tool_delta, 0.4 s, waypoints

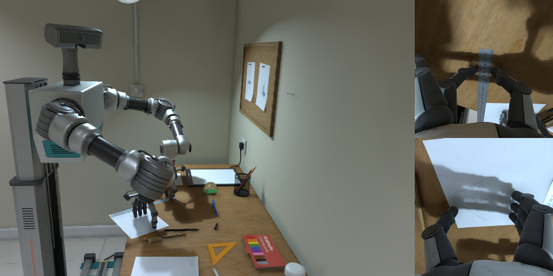R -222 675 1173, 0 100 0, -63 0 78, 100, tips 0 -60 145, 23 57 147, 0 58 147, -23 58 147. L -157 674 1397, 1 100 -1, 61 -1 -79, 24, tips 0 22 145, 23 -102 130, 0 -20 147, -23 -102 130. Base. Camera 697, 1 26 96, 100 -4 0

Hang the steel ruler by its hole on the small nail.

R500500504500500500499t500500500i500500500m500500500r500500500 L500501508500500500498t500498500i500499499m500501500r500499499 B500500500
